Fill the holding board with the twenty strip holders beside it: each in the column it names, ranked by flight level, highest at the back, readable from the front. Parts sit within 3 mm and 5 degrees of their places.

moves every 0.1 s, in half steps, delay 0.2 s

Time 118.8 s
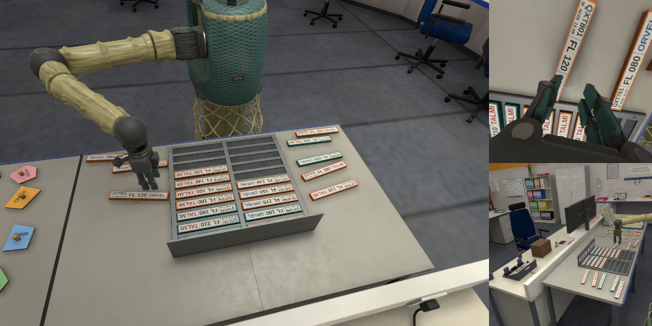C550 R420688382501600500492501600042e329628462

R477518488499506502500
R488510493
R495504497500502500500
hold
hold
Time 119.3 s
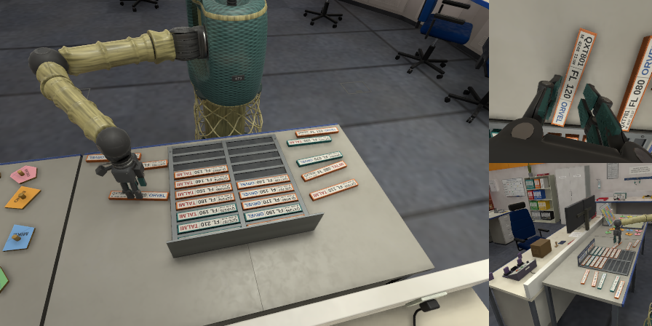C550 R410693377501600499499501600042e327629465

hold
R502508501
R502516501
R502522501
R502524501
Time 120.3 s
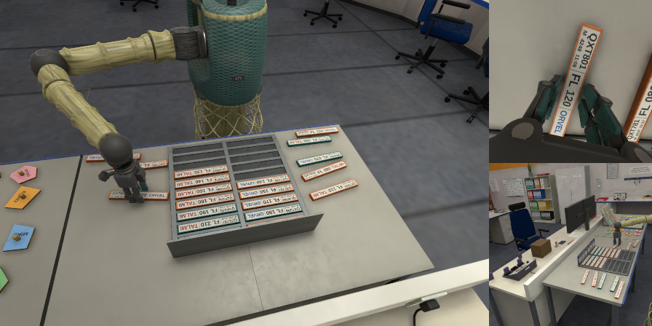C550 R410700377501600499500501600042e327630465

hold
hold
R502496501
R502490501
R502478501500500500490
R507460504500496500500e499496502
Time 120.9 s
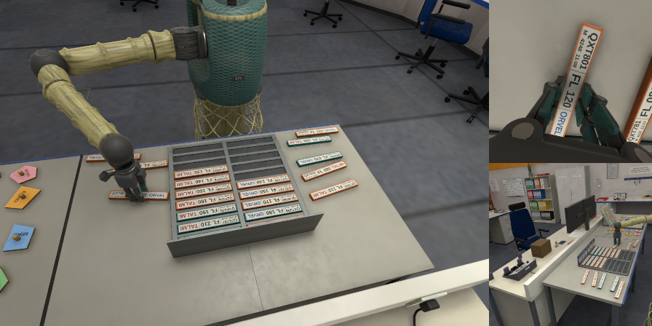C550 R410700377500600499500501600030e327630464

R516444504500490500500e506492494
R535444507500474500500e509490487
R556454514502458501500
R574474519502442501500
R586488521500430500500
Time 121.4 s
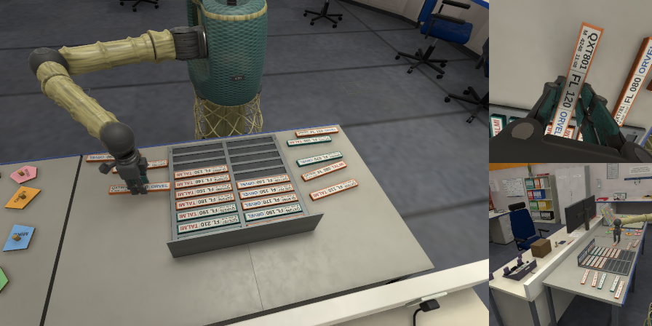C550 R415688378501600499485501599029e328628463

R593496525500426500500
R595498526500426500500e542494452
R596498524501424498500
R594500523501424498500
R594498523501424498500
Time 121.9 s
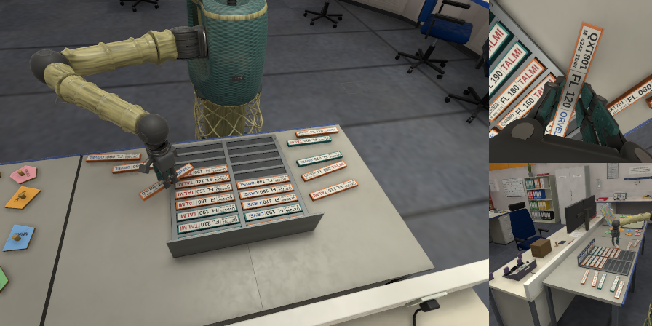C550 R439686385500600499426501568029e337624452

R595498526500426500500e554492450
R596498524500426500500e557498449
R594500523500424500500e561498449
R594500523501424498500
R595500526501424498500
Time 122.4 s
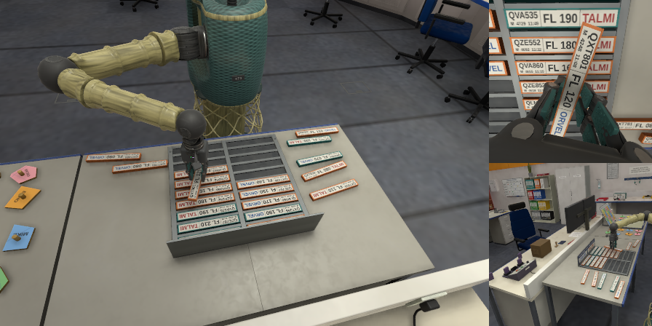C550 R466686392501600500400501501029e352622438

R595498526500424500500e570494454
R593498525500426500500e574498456
R593500525501426498500e575500458
R594500523501424498500e578500460
R592500522500424500500e579500463
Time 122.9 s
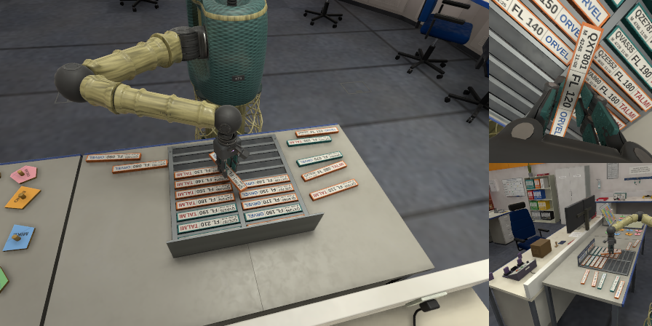C550 R492686399501600500425501434029e372619425

R590504523498424499500e577506466
R579510522499426497500e567510472
R566518517501428498500e560512477
R550522513500436500500e548516483
R534522509500450500500e533514488
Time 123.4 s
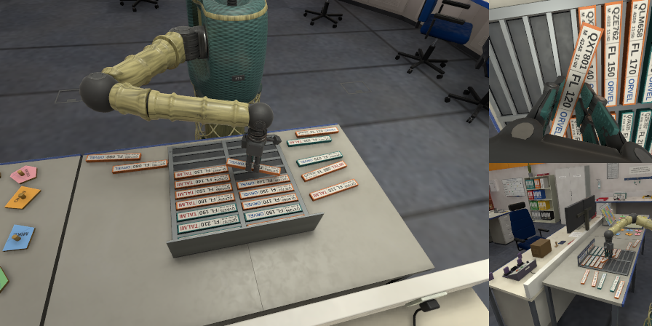C550 R515687405501600501487501401029e393620415

R518514505500468500500e514508494
R508506502498484499500
R504502502
hold
hold
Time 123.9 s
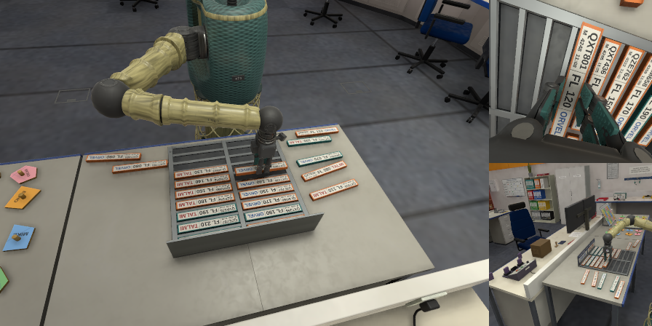C550 R522692406501600500521500402029e402623412

hold
hold
hold
R498500499
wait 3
R500508500
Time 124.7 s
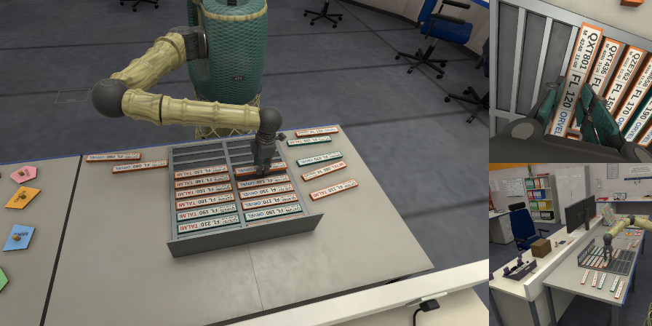C550 R522692406501600500521500402029e402623412

R500518500501498498500
R500524500
R500524500e501518498
R502520501
R500516500
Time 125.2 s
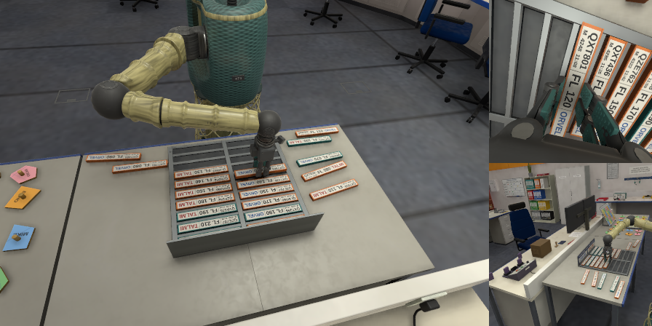C550 R522696406502600501522500402029e401625412

R500508500
R502502501500500500510
R502500501500500500504
hold
hold
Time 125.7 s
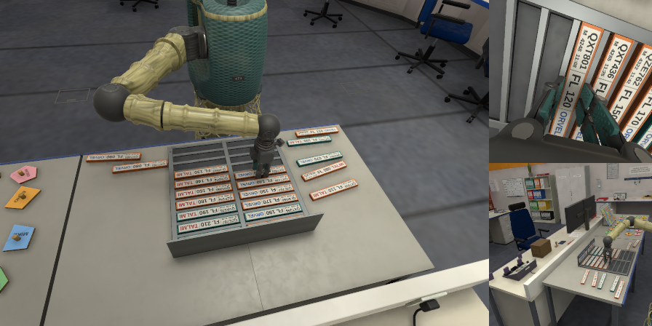C550 R522699406502600501522500402037e402627412

R500500500
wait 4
R500492500
R502480501
R504462505500496500500e502486501
R512450511500490500500e509478500
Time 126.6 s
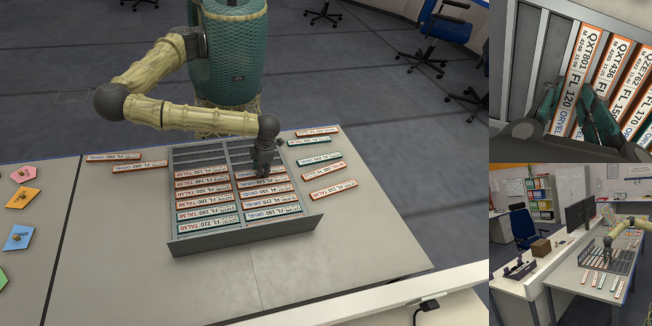C550 R522698406502600501522500402034e401627412

R524454522500474500500e524476497
R537464533500456500504e535484494
R551480545500440500500e553492490
R559494554500428500500e561502487
R564500559500424500500e570504488
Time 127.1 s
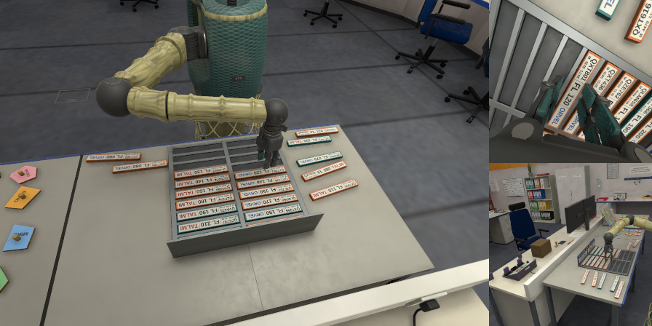C550 R527687411502600501541500409037e406621412

R565500560500424500500e572506489
R565498560500422500500e571506490
R565500560500422500500e576506493
R565500560500424500500e577504496
R566500558500424500500e576506498
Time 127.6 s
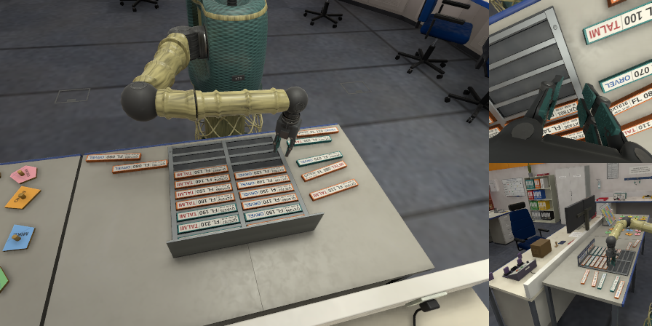C550 R546686428501600501594499465038e424622409

R566500558501422498500e577508500
R564500559501422498500e573508503
R564500559500424500500e579508506
R565500560500424500500e579506508
R566498558501422498500e582510512
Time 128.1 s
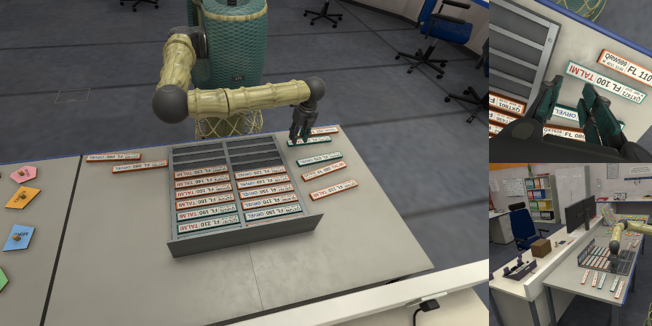C550 R564686445501600501593499538038e446623408

R564500559499422497500e578510515
R562502558499424497500e579510517
R561506555500424500500e574510519
R555514550500424500500e565512519
R545522542500426500500e555524516
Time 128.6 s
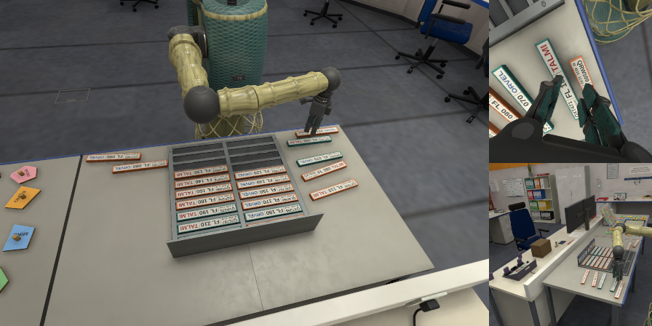C550 R581686461501600501543499590038e469626412

R533524531501434498500e539520512
R523524521501448498500e525516509
R512516511500468500500e516512504
R506506506500484500500
hold
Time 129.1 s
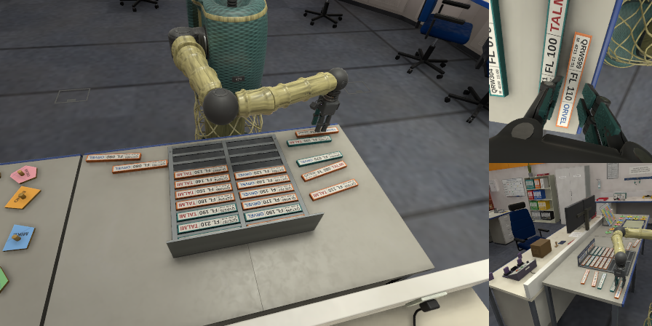C550 R591692470501600501485499599038e483630416

hold
hold
hold
R500508500498498499500
R500518500
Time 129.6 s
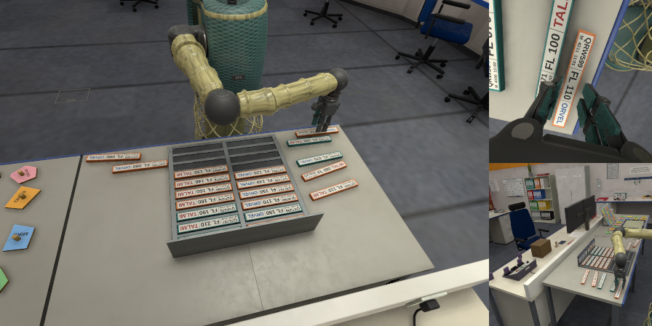C550 R592693471501600501480499598038e484631417

R500524500
R500526500e496516498
R500520500e499518497
R500514500
hold
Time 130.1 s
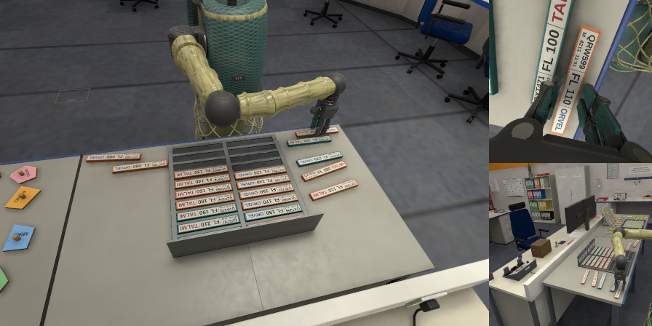C550 R592698471501600500479500598038e484633417

R499506502500500500485
R500500500
hold
hold
R500498500
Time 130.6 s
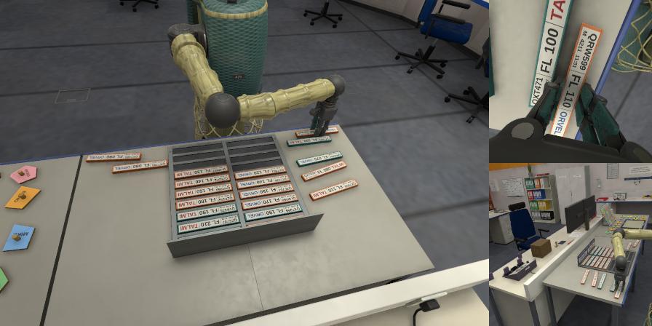C550 R592700471501600500480500598030e484634417

R500492500
R500480500500500500490
R495460497500504500500e490480497
R489446492500510500500e482474495
R475448482500526500500e469472490
R463458471500544500500e456476485
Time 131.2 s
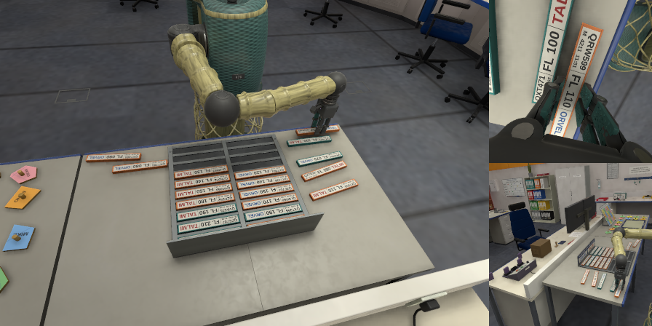C550 R591695470501600500481500598029e483632416

R449478464502560501500e438484480
R439494456502572501500e427490479
R435498452500576500500e426496481
R432498452500578500500e419492482
R432500452502578501500e423492486
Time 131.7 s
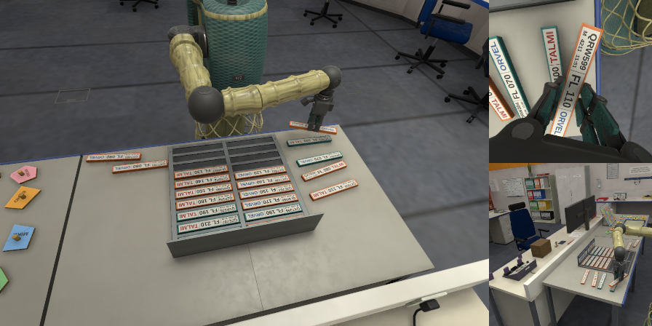C550 R582686463501600501519499598029e469626412

R433500451501578503500e422496488
R433500451499576502500e425494492
R432500452500576500500e421494494
R432500452500578500500e418490497
R433500451502578501500e419494500
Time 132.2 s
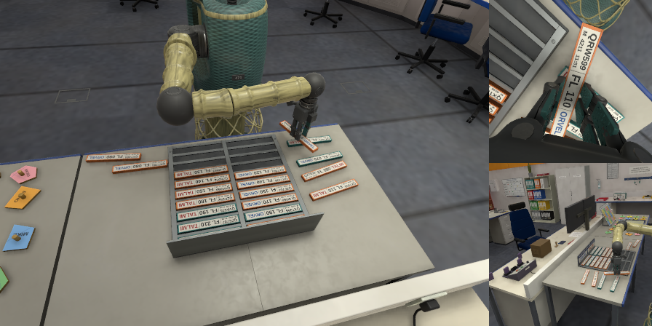C550 R561686448501600501585499553029e447625408

R434498453502578501500e419494502
R432498452499578502500e425492505
R433500451499576502500e426492508
R435500452500576500500e426492510
R436500454502578501500e428498511
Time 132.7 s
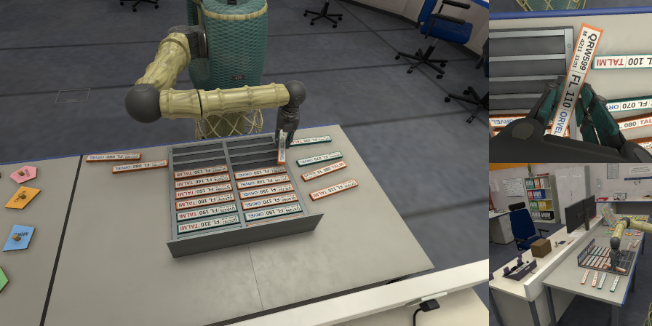C550 R543686435502600501598499481029e425623408

R438502455501578503500e430496512
R445510459499576502500e439500513
R453516466499574502500e449506511
R466518475500564500500e466506509
R477518483500552500500e474504506
